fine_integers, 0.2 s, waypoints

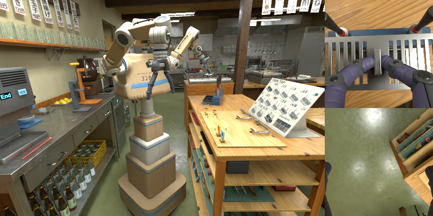R 489 -283 1140, 0 0 -100, 0 100 0, 126, tips 0 -74 146, 0 74 147. L 143 679 1134, 48 20 -86, 38 -92 0, 4, tips 0 9 146, 0 -11 146. Base. Camera 1016 -769 1296, -70 65 -30, 69 73 -4
48865,-28279,113961,18,-31395,13,12610,0,-7441,14611,0,7366,14673,14318,67872,113351,-28755,-5706,-7956,358,0,914,14581,0,-1103,14598,0,0,0

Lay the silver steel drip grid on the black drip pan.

48845,-28241,113976,16,-31393,22,12610,0,-7436,14613,0,7360,14675,14345,67787,108912,-28747,-5724,-7936,0,0,-1065,13517,0,1810,12981,0,0,0
